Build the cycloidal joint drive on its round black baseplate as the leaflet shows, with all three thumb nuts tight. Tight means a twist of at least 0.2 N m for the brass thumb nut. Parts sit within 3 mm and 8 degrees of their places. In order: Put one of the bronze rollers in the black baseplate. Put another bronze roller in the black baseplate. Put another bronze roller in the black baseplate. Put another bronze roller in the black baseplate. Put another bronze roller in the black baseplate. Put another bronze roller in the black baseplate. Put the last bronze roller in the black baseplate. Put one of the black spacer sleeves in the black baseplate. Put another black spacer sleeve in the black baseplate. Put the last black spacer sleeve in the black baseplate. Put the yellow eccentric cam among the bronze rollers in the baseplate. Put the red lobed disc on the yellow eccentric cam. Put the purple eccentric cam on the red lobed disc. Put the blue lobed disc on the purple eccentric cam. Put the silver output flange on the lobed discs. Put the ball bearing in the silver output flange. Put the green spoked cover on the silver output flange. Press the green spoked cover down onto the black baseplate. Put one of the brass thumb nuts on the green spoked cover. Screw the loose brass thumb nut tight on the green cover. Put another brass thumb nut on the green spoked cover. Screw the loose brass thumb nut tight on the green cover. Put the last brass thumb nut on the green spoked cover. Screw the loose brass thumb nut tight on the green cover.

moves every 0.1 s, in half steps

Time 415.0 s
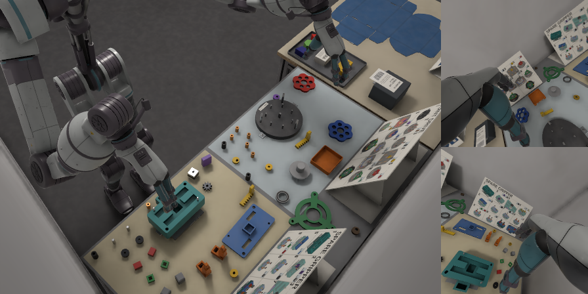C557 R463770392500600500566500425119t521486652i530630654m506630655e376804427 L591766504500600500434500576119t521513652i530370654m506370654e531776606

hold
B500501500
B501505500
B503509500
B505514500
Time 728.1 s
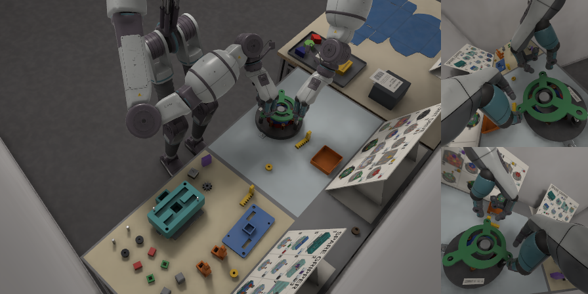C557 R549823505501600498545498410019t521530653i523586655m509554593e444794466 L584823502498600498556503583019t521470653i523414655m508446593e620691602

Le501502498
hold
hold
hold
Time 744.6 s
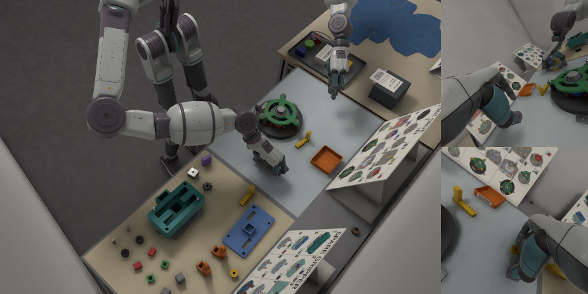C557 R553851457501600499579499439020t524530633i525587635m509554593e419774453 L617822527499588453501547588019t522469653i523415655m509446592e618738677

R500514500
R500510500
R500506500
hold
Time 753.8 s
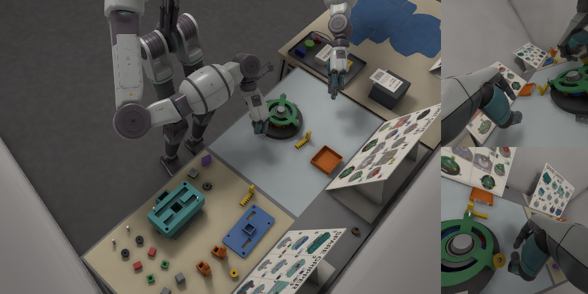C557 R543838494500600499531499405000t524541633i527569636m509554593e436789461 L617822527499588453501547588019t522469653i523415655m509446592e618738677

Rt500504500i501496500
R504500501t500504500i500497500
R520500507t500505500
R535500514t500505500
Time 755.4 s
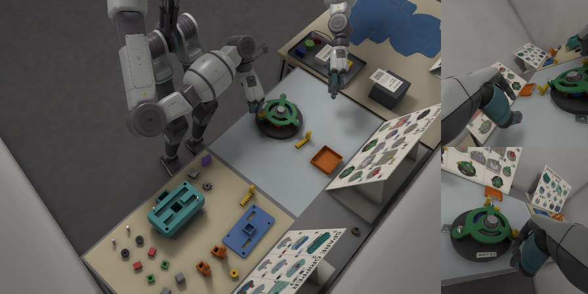C557 R540838517501600499531499405000t524551632i528566636m509554583e446793465 L617822527499588453501547588019t522469653i523415655m509446592e618737677

R495502428m500501497e460466469
R516500409e466464472
R531500414t501500500i501498498m500501498e482468477
R538498436i501499498m500500502e497476485
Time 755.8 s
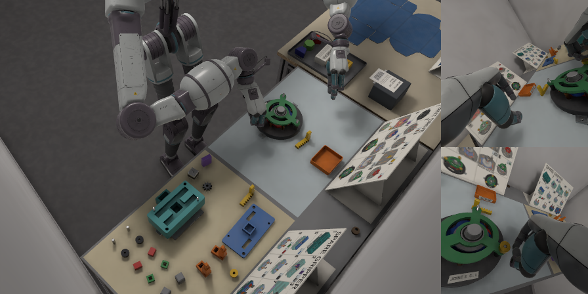C557 R542838500500600499531499405000t524550632i528565636m509556579e440786460 L617822526499588453501547588019t522469653i523415655m509446592e618738677

R538500467t500499500m500499504e514490496
R532500496m500499505e525500505
R517498517
R503498534m500500502
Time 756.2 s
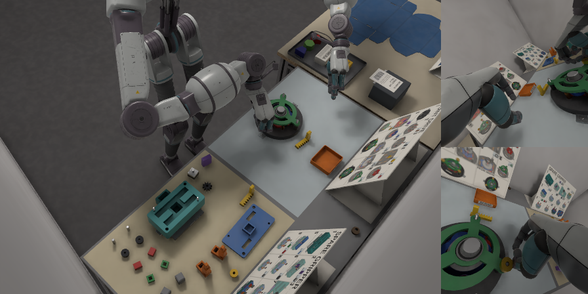C557 R548838496499600499531500405000t520551631i528566635m509554583e443785459 L617822527499588453501547588019t522469653i523415655m509446592e618738677

R493500546
R488500552m500500501
R485500552m500500501e517516514
R485500552499502502500t505501500i500496498e520516514
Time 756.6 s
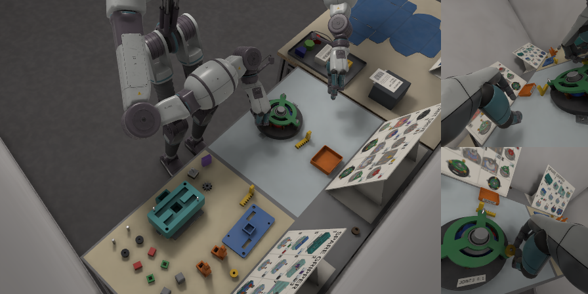C557 R544838504500600500531499405000t520550631i528567636m509554585e444788461 L617822527499588453501547588019t522469653i523415655m509446592e618738677

R489500553t505503499i501492496m500500498e523518516
R492502559m500500496e526522519
R492502559t501503499e524520518
R493500546i502492496m500501497
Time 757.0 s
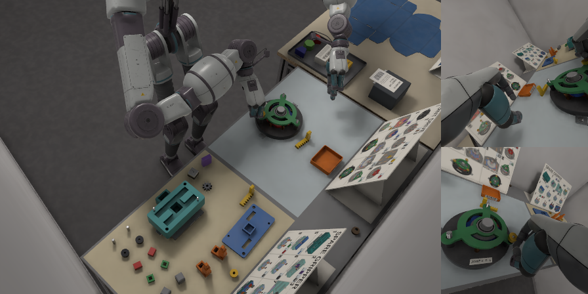C557 R540838513500600499529499404000t524552631i527568637m509555582e446792464 L616822526499588453502547588019t522469653i523415655m509446592e618738677

R490498512m500501498
R486500470m500501498
R499500429e459468471
R516502409e466460469
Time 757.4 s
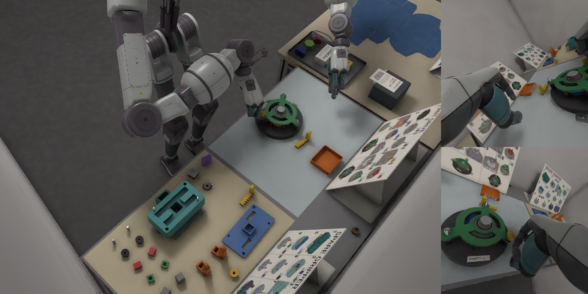C557 R539838509500600499531499405000t524551632i528565636m509556579e442790462 L617822527499588453501547588019t522469653i523415655m509446592e618738677

R531500416t500500501i500498499m500500499e481466476
R537500437t500499501m500499502e496478486
R537498468i500498498m500499504e512490495
R532500496i500498498m500499505e523500501
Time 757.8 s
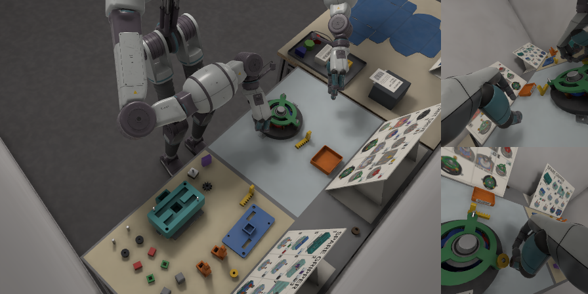C557 R546838496499600499531500405000t524550632i528566636m509555581e441784459 L617822527499588453501547588019t522469653i523415655m509446592e618738677

R517498517
R503498531t502500500m500500502
R493500546
R486500554m500500501
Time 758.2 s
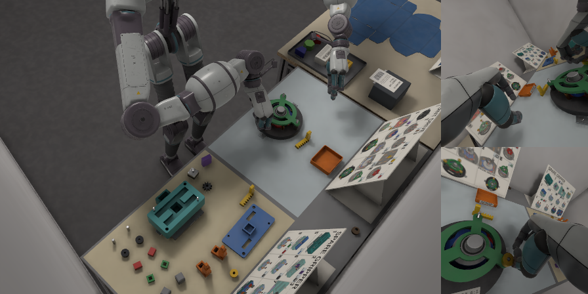C557 R547838498500600500531500405000t521551632i528566636m509555584e444786460 L617822526499588453502547588019t522469653i523415655m509446592e618738677

R483502554m500500501
R486502554t504501499i501496497m500500499e517516514
R489500553t505502499i502493496m500501497e524514515
R492500559t503502499i502491496m500500496e527518518
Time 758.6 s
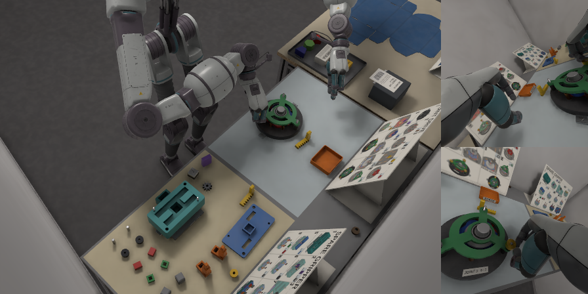C557 R542838508500600499530499405000t524551631i527572638m509555583e445789463 L617822526499588453502547588019t522469653i523415655m509446592e618738677

R491502560m500500496e524522518
R494500550t500501500i501492496m500501497
R500500534t500502500m500501498
Ri501493496
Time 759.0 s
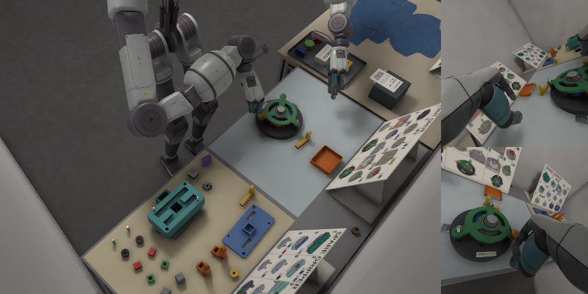C557 R540838517500600499530499405000t524551631i528566636m509556579e448793466 L617822527499588453501547588019t522469653i523415655m509446592e618738677

hold
hold
R489502475t500499501i501498499m500500499
R483502452i501499499m500499502
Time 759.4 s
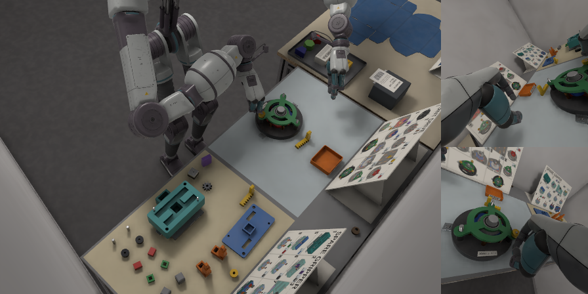C557 R540838516500600499531499405000t524550632i528565636m509556579e447792465 L617822527499588453501547588019t522469653i523415655m509446592e618738677

R498502425t500499500m500499504e453466469
R518500413m500499505e468462470
R533498418e482466477
R537498437m500500502e496478486
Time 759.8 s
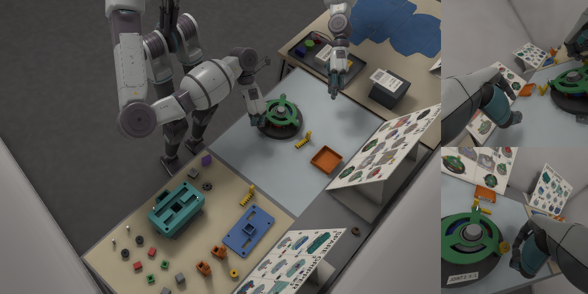C557 R542838500499600499531499405000t524549632i528566636m509554583e440786459 L617822527499588453501547588019t522469653i523415655m509446592e618738677

R537498468e512490495
R532500496m500500501
R517500517m500500501
R504500532t502501501
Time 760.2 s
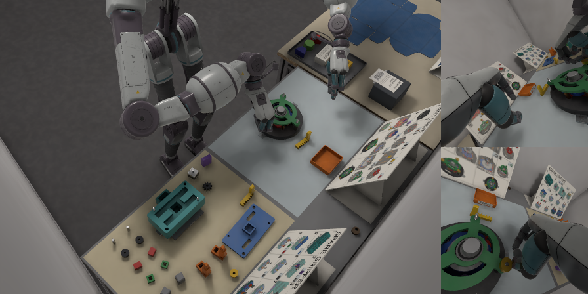C557 R548838496499600499531500405000t521550631i529565636m509555585e443785459 L617822527499588453501547588019t522469653i523415655m509446592e618738677

R493500546
R488500552
R483500554t504501500i500496498e515516513
R483500554t505502499i501495497m500500498e518514513
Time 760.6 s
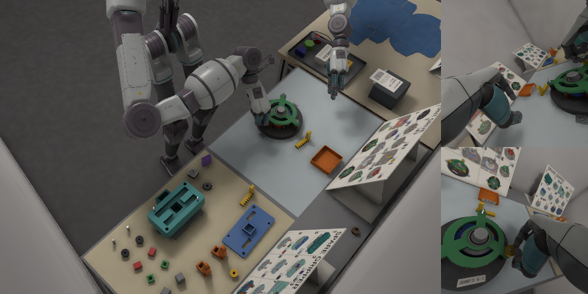C557 R544838504500600499531499405000t520551632i528566636m509555585e444788461 L617822527499588453501547588019t522469653i523415655m509446592e618738677

R489500553i501492496m500500496e521516515
R492502559t503502499i502491495e526522519
R494500560i502489495m500500497e526522519
R493500546m500501497e515514513
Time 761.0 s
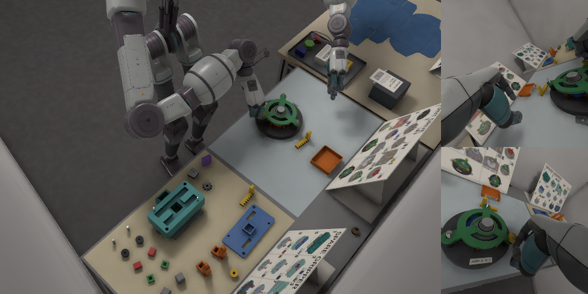C557 R541838512500600499530499404000t524552631i528568637m509555581e446791464 L616822526499588453502547588019t522469653i523415655m509446592e618738677

R490500512e494500498
R486500467e469482481
R497502429e458470472
R516500409e465464470
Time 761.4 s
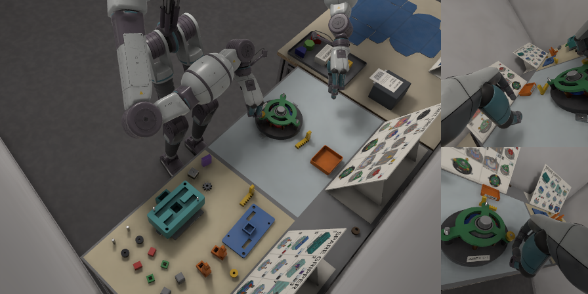C557 R539838509500600499531499405000t524550632i529565636m509556579e442789462 L617822527499588453501547588019t522469653i523415655m509446592e618738677

R531500416t500500501i500498499e480468478
R538500436i500499499m500500502e496478486
R538498467m500499504e512488495
R532500496m500499505
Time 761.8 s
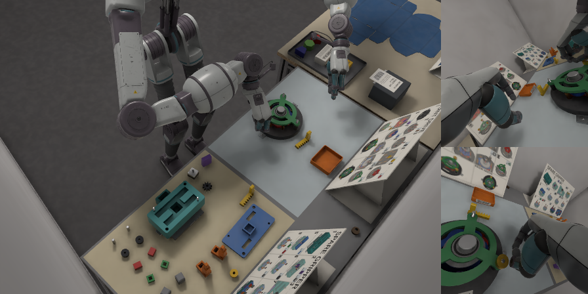C557 R545838496499600499531500405000t524550632i528566637m509556580e441784459 L617822527499588453501547588019t522469653i523415655m509446592e618737677

R516498518t500500499
R501498533t502499500m500500502
R493500546
R486502554t503498501m500500501
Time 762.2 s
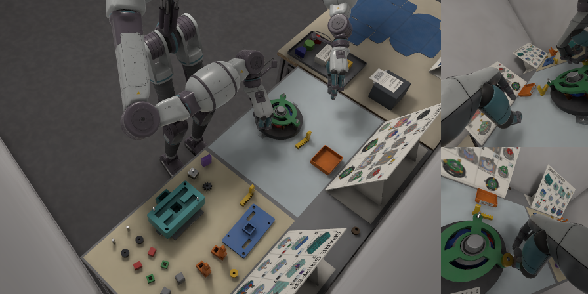C557 R546838500500600500531500405000t520551631i528566636m509555584e444786460 L616822526499588453502547588019t522469653i523415655m509446592e618738677

R483504554t504500500i500497497e515518513
R483504554t505502500i501495497m500500498e518516513
R489502553i501492496m500500497
R492502559i502491496m500500496
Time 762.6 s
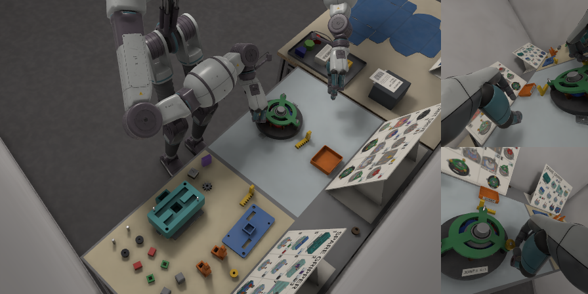C557 R542838508500600499530499405000t524552631i527570638m509555583e445789462 L617822526499588453502547588019t522469653i523415655m509446592e618738677

R494500560m500501497
R491498545m500501497
R490500512t500502500i501491496e494496498
R486502467t500503499e470478480
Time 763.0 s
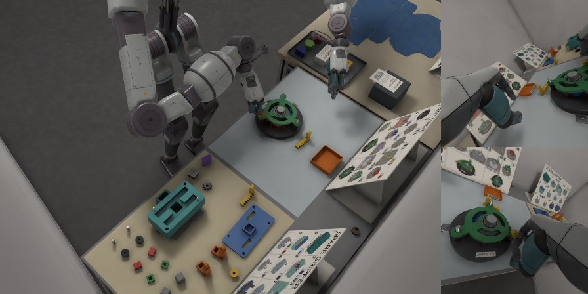C557 R540838516501600499530499405000t525551632i529566636m509556579e447792465 L617822527499588453501547588019t522469653i523415655m509446592e618738677

R498500428e459466471
R515500411i501494496e465464470
R531498416t500499500i500498498m500500499e481468476
R539498438i501499498m500500502e496478486
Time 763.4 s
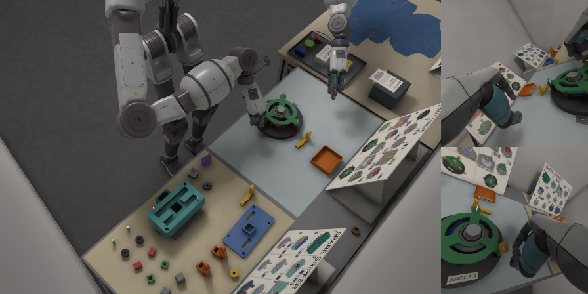C557 R541838501499600499531499405000t524551632i528565636m509556579e440785459 L617822527499588453501547588019t522469653i523415655m509446592e618738677

R539500470m500499504e511490496
R532500496m500499505e523500504
R516500518e523508506
R501500533m500500502
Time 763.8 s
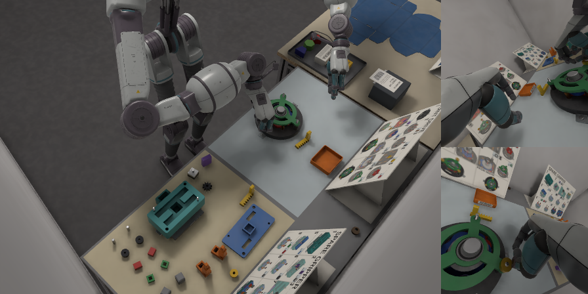C557 R548838496499600499531500405000t522550631i528566636m509555583e443784459 L617822527499588453501547588019t522469653i523415655m509446592e618738677

R491502545
R486504548m500500501
R490504536t504499501i501496498m500500501
Rt505501500i501494497m500500498
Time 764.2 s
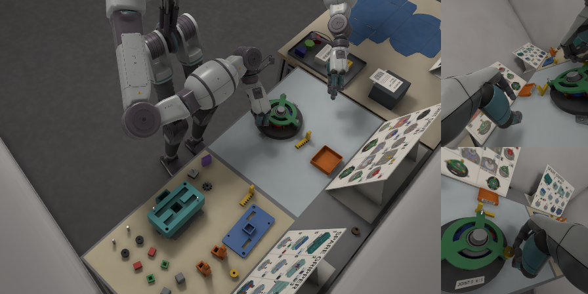C557 R545837503500600500531500405000t520552630i528566635m509555585e444787461 L617822527499588453501547588019t522469653i523415655m509446592e618738677

R505504509m500500497
Rm500500496
R504504511i501494497m500501497
R497504526t505502500i500495498m500501497
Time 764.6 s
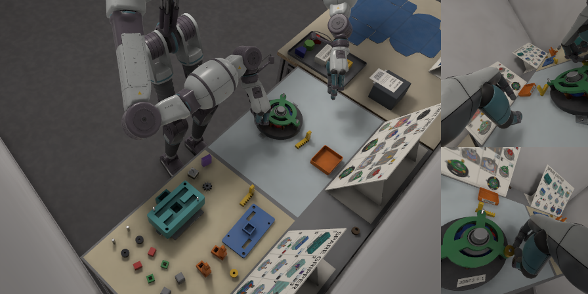C557 R545837503500600499531499405000t520552630i529565635m509555581e444787461 L617822527499588453501547588019t522469653i523415655m509446592e618738677

R490504543i500494497e517512511
R489504556i500493497e522516514
R493502562e527520518
R494502560i502490495e526522519
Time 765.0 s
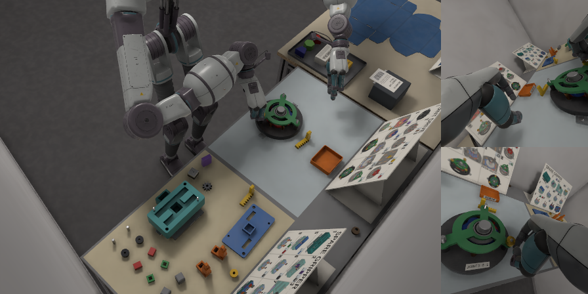C557 R541838509500600500530500404000t524553631i527569637m509556579e446790463 L616822526499588453502547588019t522469653i523415655m509446592e618738677

R491500545t501502500e515514513
R487500513e493500499
R483500467e467482483
R497500429e458470472
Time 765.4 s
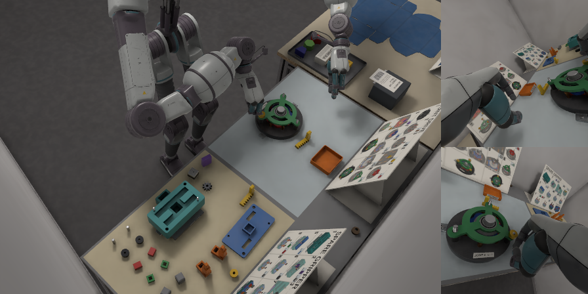C557 R539838513500600499531499405000t524551632i528566636m509556579e445790463 L618822528499588453501547588019t522469653i523415655m509446592e618738677

R516500412e466464472
R531500416t501502500i501496498m500501498e480470478
R538498436t500499501i500498499m500500501e494478485
R537500468t500499500m500499504e512490495
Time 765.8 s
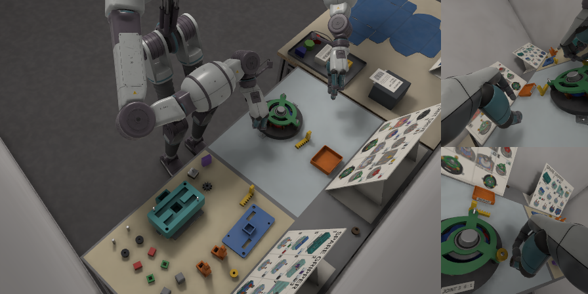C557 R543838498499600499531500405000t524551632i528566636m509556578e440784459 L617822527499588453501547588019t522469653i523415655m509446592e618737677

R532500496t500499500i501498498m500499505e524500502
R517500517m500499504e524508509
R501500533m500500503e517512511
R490502546e515516513
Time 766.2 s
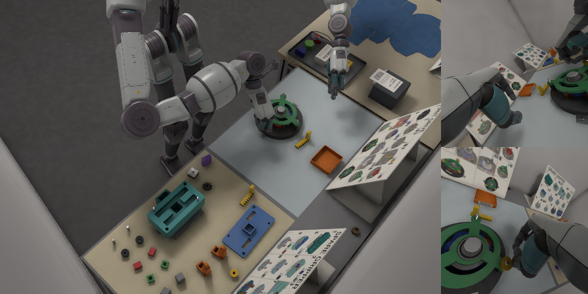C557 R547837497500600499531499405000t521552631i528566636m509555584e444785459 L617822526499588453502547588019t522469653i523415655m509446592e618738677

R483504554i500498499m500500501e513520513
R482506556i500497498m500500501e511522515
R484508557t503499501i501495497m500500499e514524517
R485510558i501494497m500500497e520524520
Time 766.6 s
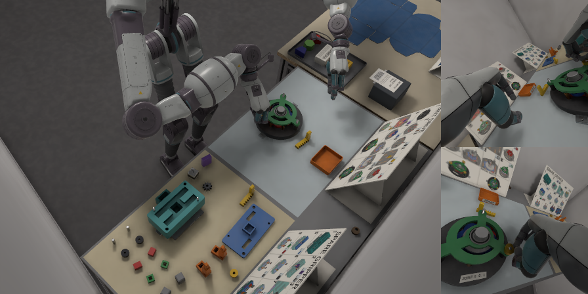C557 R544837506500600499530499405000t521554629i527571637m509555585e445787461 L617822526499588453501547588019t522469653i523415655m509446592e618738677

R487512562i502488495m500500496e523526519
R490504562t501500501i502485494m500500496e524522518
R491498548t501501500i502489495m500501497
R487498513
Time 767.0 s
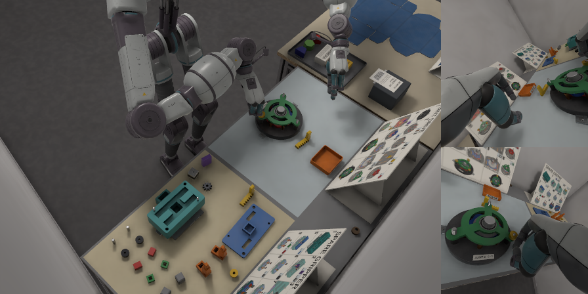C557 R540838514500600500530499404000t524551631i527566636m509555580e447792464 L616822526499588453502547588019t522469653i523415655m509446592e618737677

R483502467
R497502429t501503499e458468472
R516500412e468462470
R531498416t500501500i500496498m500500498e482466477
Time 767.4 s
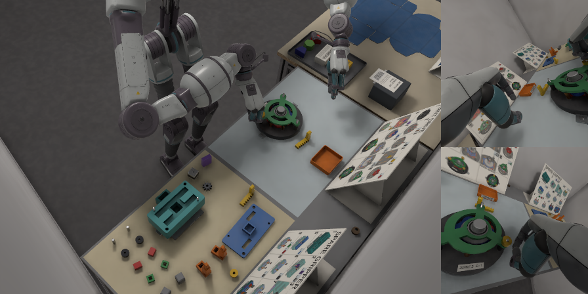C557 R540838504500600499531499405000t524551631i528566636m509556579e441787460 L617822527499588453501547588019t522469653i523415655m509446592e618738677

R537500437t500499501i500498499m500500501e496478486
R540498468m500499503
R532500496i501499498m500499505
R516500518t500499500m500499504
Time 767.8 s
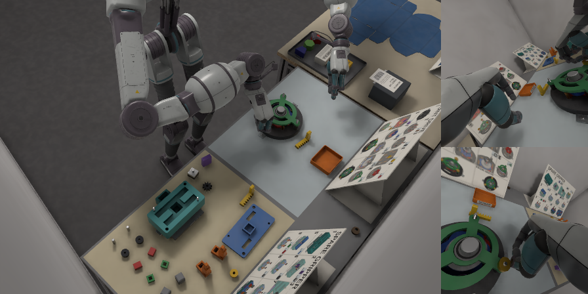C557 R547838496499600499531500405000t523550632i528566636m509555582e443784459 L617822527499588453501547588019t522469653i523415655m509446592e618738677

R501500533m500500503
R491502545m500500502
R483506554e514518512
R481508554t502498502i500497499m500500501e514518512
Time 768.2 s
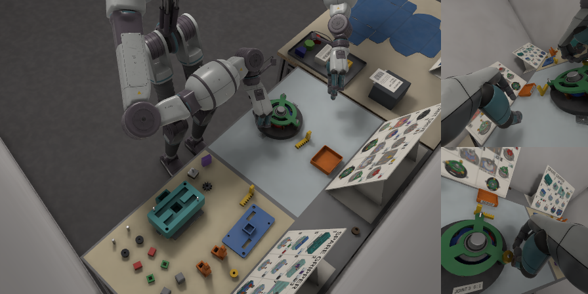C557 R546837502500600500531500405000t522553629i528568635m509555585e444786460 L617822526499588453502547588019t522469653i523415655m509446592e618738677

R481510557t503499502i501494498m500500499e516522516
R484510560t503498502m500500497e520524520
R488510561t503498502i502489495m500500496
R491504560t501500500i502485493m500500496
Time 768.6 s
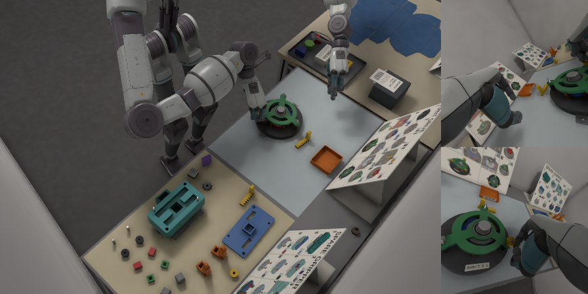C557 R542838509500600499529499404000t524552630i527573639m509555583e446790463 L616822526499588453502547588019t522469653i523415655m509446592e618738677

R491500548i502489494m500501497
R487498515i502492496
R481498476t501503500e470482483
R484482469i500494497m500500499e478476479
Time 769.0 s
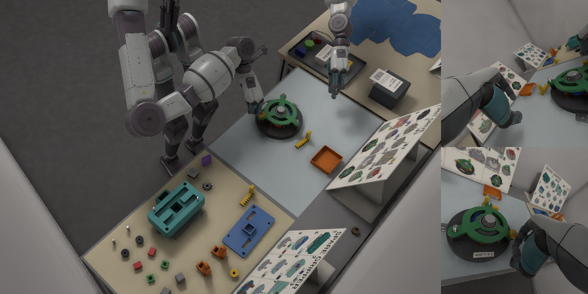C557 R539838514500600499531499405000t524550631i529565636m509556579e445791463 L617822528499588453501547588019t522469653i523415655m509446592e618738677

R493466484e496480486
R498472499t500499501i500498499
Rm500500502
Ri501499498m500499504
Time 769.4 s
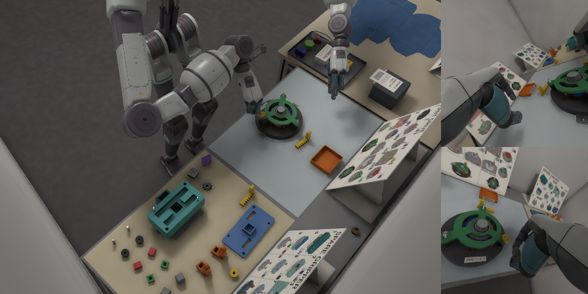C557 R537833512500600499531499405000t524550632i528566636m509556579e444788462 L617822527499588453501547588019t522469653i523415655m509446592e618738677

Rm500499505
hold
Ri500498499m500500502
R500502500m500500502
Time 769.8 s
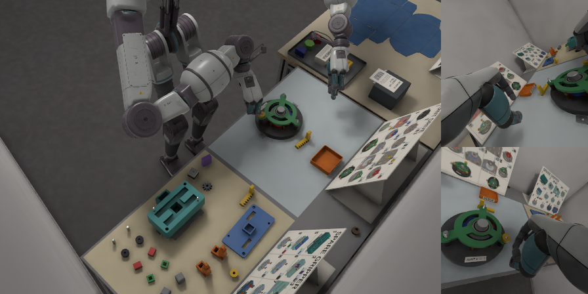C557 R537833512500600499531499405000t524550632i528566636m509555584e444788462 L617822527499588453501547588019t522469653i523415655m509446592e618738677

R501502498
hold
hold
hold
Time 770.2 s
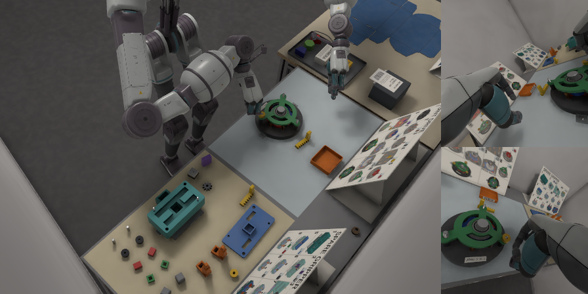C557 R538833511500600499531499405000t524550632i528566636m509555585e444788462 L617822527499588453501547588019t522469653i523415655m509446592e618738677

R498484499t500498500i500500499m500500501e506488492
R500466494500502500500t500490503i499509500m500500503e516460477
R498454477500506500500t500484501i498518500m500500506e514440468
R496452458500508500500t500482501i498519500m500500506e497438466
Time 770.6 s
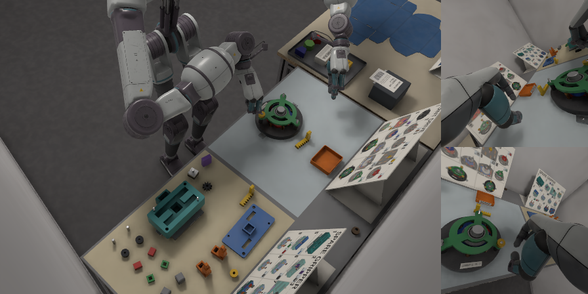C557 R537826508500600499528499404009t524538634i526579636m509554590e446781458 L617822527499588453501547588019t522469653i523415655m509446592e618737677

R491460433502508501500e467448467
R489470410502510501500e446454471
R485482393500512500500t500499500e434460473
R486492389500510500500e430464478
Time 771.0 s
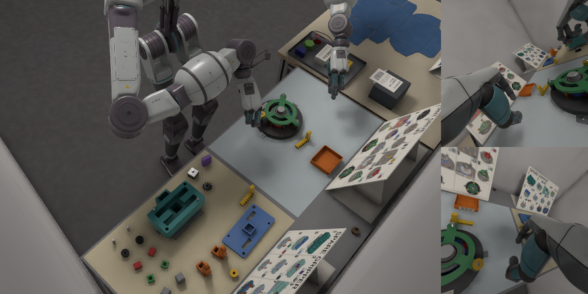C557 R535821489499600499521499402021t524529634i526587636m509554592e437771452 L617822527499588453501547588019t522469653i523415655m509446592e618738677

R487498388500510500500i500499500e433468483
R489496386498512499500e438468487
R486500389498512499500e442470491
R484502388498512499500e448474493
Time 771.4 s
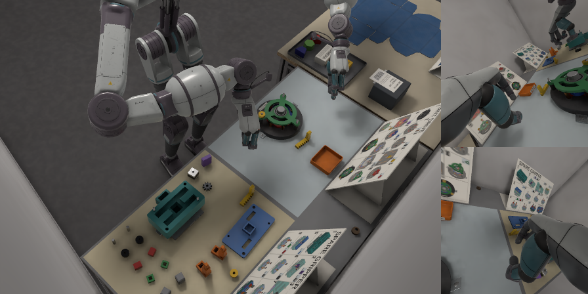C557 R532821466499600499513499401021t524529633i526586636m509554592e424764449 L617822527499588453501547588019t522469653i523415655m509446592e618738677

R486498386498512499500e454474495
R486500386498512499500e460478495
R487498388498510499500e467478496
R486500389498510499500e471482497
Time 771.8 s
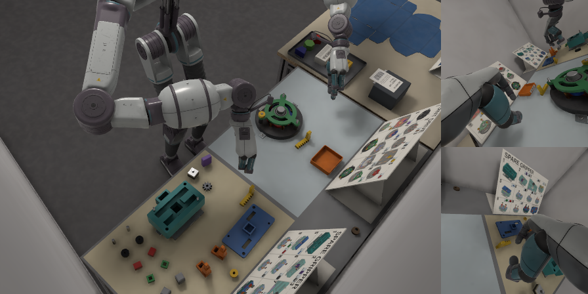C557 R529821442499600499505499400020t524529633i526586636m509554592e415760448 L617822527499588453501547588019t522469653i523415655m509446592e618738677

R487498388498512499500e478482498
R486500389498512499500
R486500389498512499500
R487498388498512499500
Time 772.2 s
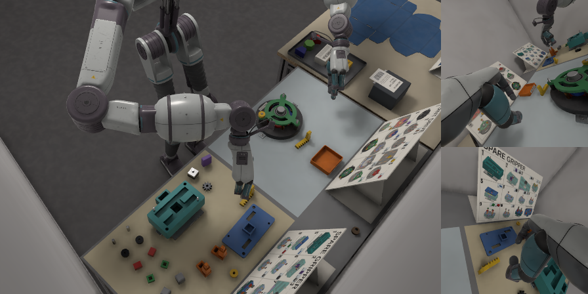C557 R526820419499600499496499400020t524529633i526586636m509554592e412756447 L617822527499588453501547588019t522469653i523415655m509446592e618738677

R487500388497512500500e501488496
R487500388497510500500e507488495
R487500388498510499500e511490496
R487500388498512499500e515494497
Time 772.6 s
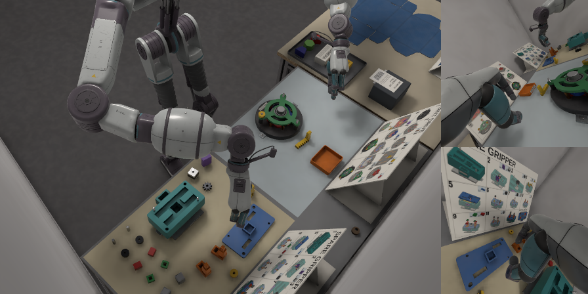C557 R523821395499600500488499401020t524529633i526586636m509554592e413754446 L617822527499588453501547588019t522469653i523415655m509446592e618737677

R486504389497512500500e524496496
R488514390497512500500e529502496
R489526392497512500500e535506498
R490538397498512499500e544512500
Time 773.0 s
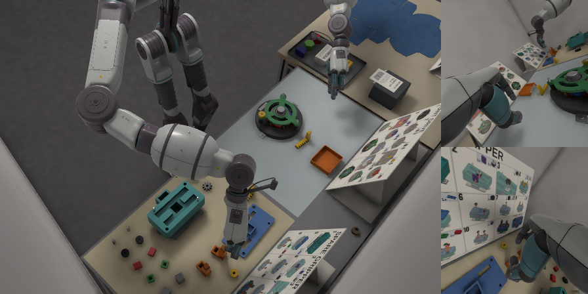C557 R520824372498600500480500402020t524529633i526586636m509554592e420754445 L617822527499588453501547588019t522469653i523415655m509446592e618738677

R492554413496510499500e547520506
R494570430496510499500e549528507
R496580458497508500500e542532509
R498578480497506500500e531532510
